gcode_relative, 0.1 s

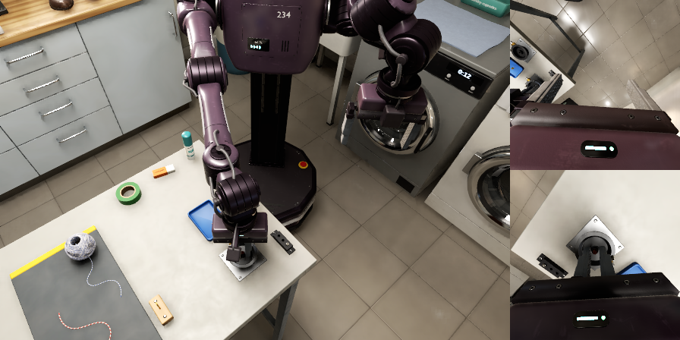R 714 -14 40, 7 2 -100, 10 -99 -1, 14. L 546 241 256, 0 0 -100, 0 100 0, 110. Camera 1044 45 763, -61 -6 -79, -10 99 0

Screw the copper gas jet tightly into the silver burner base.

T1 G91 G1 X0.0 Y0.0 Z0.0 A-0.1 B0.1 C0.2 S8.1
